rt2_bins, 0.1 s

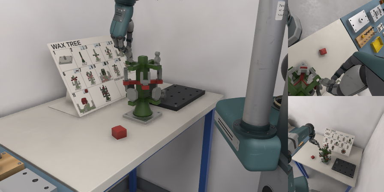R 299 453 1076, 59 -15 -79, -64 52 -57, 2, tips 15 34 125, 16 58 125, 7 44 66. Base. Camera -572 439 1220, 94 -5 -34, -5 -100 1

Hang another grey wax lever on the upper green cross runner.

0 128 128 128 128 128 128 255 128 128 128 128 128 128 128 128 128 128 128 128
